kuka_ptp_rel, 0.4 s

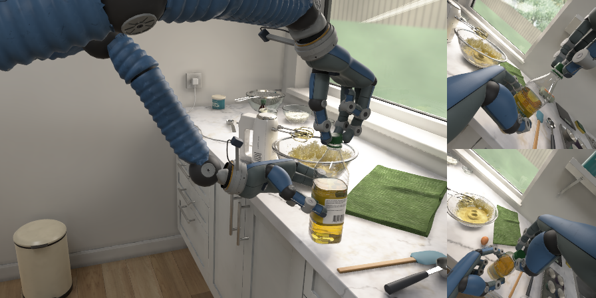R joints 111 8 58 48 -77 -52 31, 966 -102 286, 2 -6 -100, 99 14 1, 25, tips 26 48 198, 42 99 200, 10 98 199, -19 69 90. L joints 100 -11 20 68 9 44 54, 962 -95 104, 59 -74 -34, -78 -62 0, 78, tips 26 -23 198, 42 -126 200, 11 -128 200, -19 -69 90. Torso joints 369. Camera 377 -911 580, 33 88 -33, 94 -35 2

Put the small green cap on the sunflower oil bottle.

R: PTP_REL {A1 -1.93, A2 -9.45, A3 -4.70, A4 -11.46, A5 -1.38, A6 -13.09, A7 20.50}
R: GRIP(23.3)
R: SET_thumb({thumb_x -1.4, thumb_y -23.5, thumb_z 6.5})
R: SET_index({index_x 2.2, index_y 12.0, index_z 3.8})
R: SET_middle({middle_x -0.4, middle_y 11.3, middle_z 3.9})
L: PTP_REL {A1 -0.24, A2 -0.03, A3 -0.04, A4 -0.37, A5 -0.02, A6 -0.17, A7 -0.03}
L: GRIP(63.9)
